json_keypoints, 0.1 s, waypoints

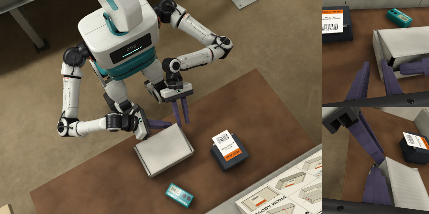R 514 -32 83, 29 75 -59, 95 -20 22, 0. L 534 32 77, 72 -22 -66, -12 -97 19, 27. Base. Camera 863 -195 1330, -33 13 -93, 50 86 -5
{"right": {"points": [478.7, -121.5, 154.4, 504.5, -29.6, 81.0, 523.6, -33.6, 85.4]}, "left": {"points": [448.0, 58.2, 155.8, 531.6, 9.4, 81.1, 537.3, 55.3, 72.3]}, "base": [0.0, 0.0, 0.000]}

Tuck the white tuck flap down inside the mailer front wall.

{"right": {"points": [469.5, -121.8, 161.8, 495.5, -30.2, 88.1, 514.7, -34.3, 92.5]}, "left": {"points": [448.7, 57.1, 151.9, 531.2, 9.3, 75.4, 536.8, 54.9, 67.2]}, "base": [-0.1, 0.1, 0.000]}
